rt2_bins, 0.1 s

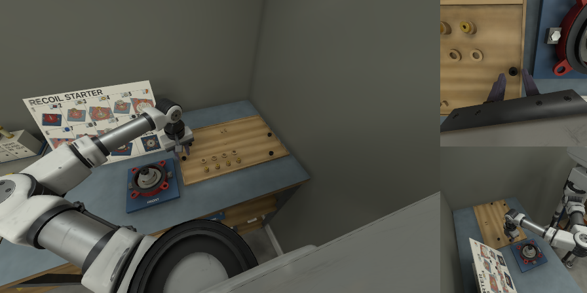R 672 -3 48, 0 -1 -100, -22 98 -1, 34. Base. Camera 243 -25 570, 61 -21 -76, -32 -95 0

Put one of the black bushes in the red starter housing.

0 128 128 125 128 128 128 176 128 128 128
